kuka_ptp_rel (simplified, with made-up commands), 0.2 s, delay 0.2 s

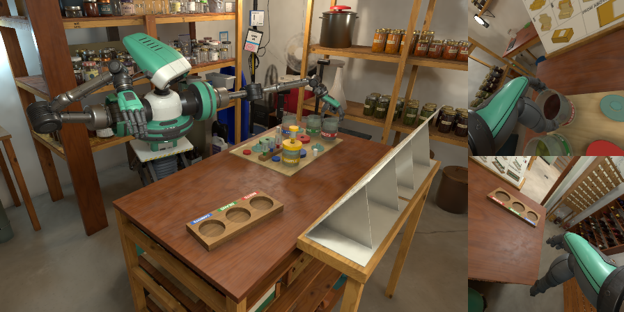R joints 132 71 -72 131 -83 101 -120, 375 -208 269, 0 0 -100, 100 0 0, 96, tips 15 -12 123, 21 106 124, 4 106 125, -13 107 122, -28 104 102. L joints -44 89 74 60 74 -69 9, 424 771 126, 0 0 -100, -74 -67 0, 70, tips 16 -6 125, 24 -91 126, 7 -92 125, -10 -43 56, -22 -41 51. Torso joints 196. Base. Camera 1440 -489 686, -75 49 -45, 54 84 0

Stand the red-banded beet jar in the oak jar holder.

R: PTP_REL {A1 -0.14, A2 0.04, A3 -0.30, A4 0.38, A5 -0.17, A6 -0.24, A7 0.28}
L: PTP_REL {A1 -11.17, A2 2.07, A3 11.70, A4 3.95, A5 -1.43, A6 -2.39, A7 4.97}
L: GRIP(55.3)
SET_torso({t1 2.3})
